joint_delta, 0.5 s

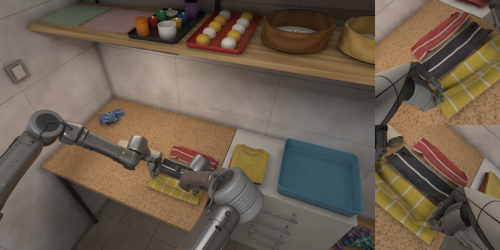R joints 95 38 -123 92 85 -34 72, 675 -132 848, -40 0 -92, 91 11 -39, 0, tips 17 44 135, 25 52 135, 8 56 136, -12 46 60. L joints 93 36 -118 91 82 -39 75, 676 93 849, -39 -1 -92, -92 10 39, 0, tips 18 -49 133, 25 -64 134, 4 -52 136, -11 -47 60. Torso joints 748. Base. Camera 176 -370 1806, 64 33 -69, 41 -91 -5

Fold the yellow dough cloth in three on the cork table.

R481481511455534492457500t502521492i497492497m498489494 L483479508453532493458500t501488495i499504499m501509495r500501500 B500500500
